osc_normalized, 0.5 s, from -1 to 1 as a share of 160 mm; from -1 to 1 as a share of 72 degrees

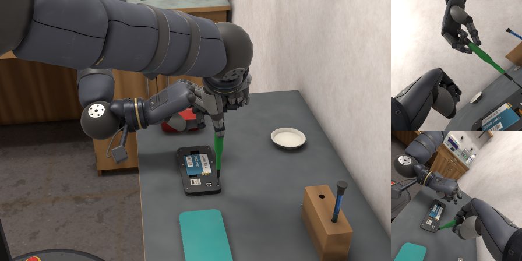R 495 -154 1019, 7 5 -100, -6 100 5, 1, tips 13 38 124, 15 62 125, 7 45 62, -10 43 56, -21 40 52. L 490 -36 961, 83 26 -49, -51 2 -86, 0, tips 21 -44 81, 17 -48 124, 6 -44 74, -10 -40 66, -23 -38 60. Base. Camera 509 -868 1489, -6 83 -56, 100 7 -1

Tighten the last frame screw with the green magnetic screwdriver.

[0.013, -0.004, 0.016, -0.001, 0.005, 0.355, 1.00, 0.000, 0.000, 0.000, 0.000, 0.000, 0.000, 0.000, 0.000, 0.000, 0.000, 0.000, 0.000, 0.000, 0.000, 0.000, 0.000, 0.000, 0.000, 0.000, 0.000, 0.000, 1.00, 0.000, 0.000, 0.000, 0.000, 0.000, 0.000, 0.000, 0.000, 0.000, 0.000, 0.000, 0.000, 0.000, 0.000, 0.000, 0.000, 0.000, 0.000]
